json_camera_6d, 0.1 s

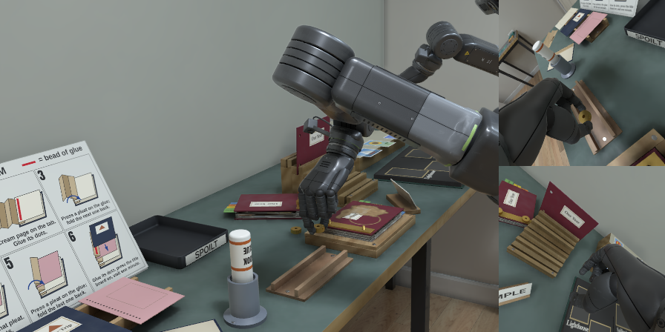R 378 -119 1490, 6 96 27, -81 -11 57, 20, tips 15 22 124, 15 71 125, 6 43 74, -10 40 66, -22 39 60. L 132 113 1128, 6 96 27, 72 -23 66, 9, tips 15 -30 124, 15 -64 125, 7 -45 63, -10 -43 56, -22 -42 51. Base. Camera 495, -6 -96 -26
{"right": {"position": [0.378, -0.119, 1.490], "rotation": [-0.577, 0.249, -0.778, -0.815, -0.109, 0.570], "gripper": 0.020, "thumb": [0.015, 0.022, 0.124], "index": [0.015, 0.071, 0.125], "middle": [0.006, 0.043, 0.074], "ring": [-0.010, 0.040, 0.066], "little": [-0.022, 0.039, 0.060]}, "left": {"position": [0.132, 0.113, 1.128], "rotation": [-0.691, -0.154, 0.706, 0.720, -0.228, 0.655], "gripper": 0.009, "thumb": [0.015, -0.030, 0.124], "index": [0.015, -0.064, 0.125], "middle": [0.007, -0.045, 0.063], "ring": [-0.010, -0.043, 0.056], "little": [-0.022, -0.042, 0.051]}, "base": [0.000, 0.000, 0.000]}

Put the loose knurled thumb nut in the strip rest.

{"right": {"position": [0.378, -0.118, 1.491], "rotation": [-0.578, 0.249, -0.777, -0.814, -0.108, 0.570], "gripper": 0.020, "thumb": [0.015, 0.022, 0.124], "index": [0.015, 0.071, 0.125], "middle": [0.006, 0.044, 0.074], "ring": [-0.010, 0.041, 0.066], "little": [-0.021, 0.039, 0.060]}, "left": {"position": [0.120, 0.144, 1.097], "rotation": [-0.698, -0.152, 0.700, 0.714, -0.229, 0.662], "gripper": 0.000, "thumb": [0.017, -0.041, 0.121], "index": [0.017, -0.052, 0.122], "middle": [0.007, -0.045, 0.063], "ring": [-0.010, -0.042, 0.056], "little": [-0.021, -0.041, 0.051]}, "base": [0.000, 0.000, 0.000]}
